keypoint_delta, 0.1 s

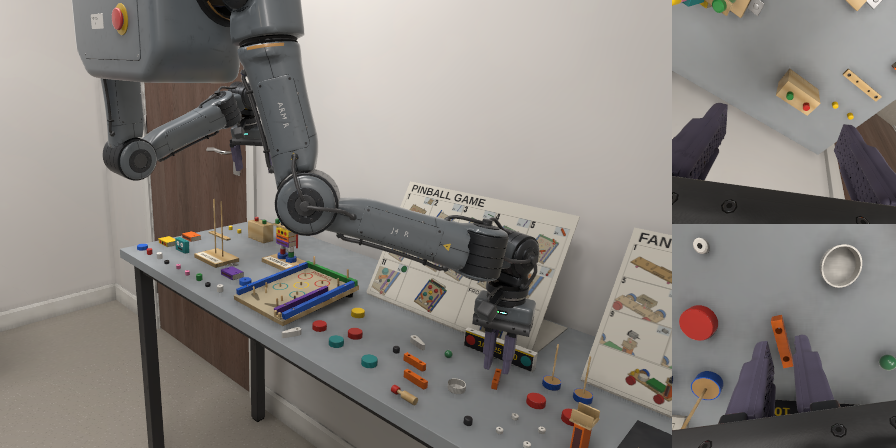R 305 495 842, 0 100 0, -89 1 45, 21. L -225 284 1528, 11 97 20, -94 3 33, 94. Base. Camera 536, 1 28 96, 100 -3 0

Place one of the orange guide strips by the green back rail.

R502515499500499502499499500 L500500500
